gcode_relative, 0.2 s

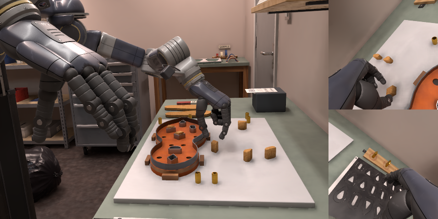R 419 -444 214, 0 0 -100, 100 0 0, 96, tips 15 -12 123, 21 106 124, 4 106 125, -13 107 122, -28 104 102. L 551 11 62, -1 0 -100, -97 26 1, 14, tips 15 -27 124, 15 -67 125, 7 -44 74, -10 -41 65, -21 -39 59. Base. Camera 593 -780 331, -20 95 -24, 98 20 -6

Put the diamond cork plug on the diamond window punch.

T1 G91 G1 X-0.5 Y0.6 Z0.4
T2 G91 G1 X0.8 Y0.1 Z-3.5 A0.2 B-0.1 C0.2 S14.6
